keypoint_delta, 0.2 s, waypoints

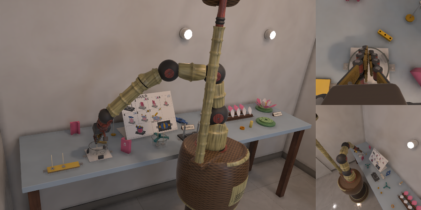R -311 848 1443, -29 82 50, 86 0 50, 1. Base. Camera 938, 3 38 92, 100 -7 0

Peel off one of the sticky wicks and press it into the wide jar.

R500505500505500503497500498 B500500500
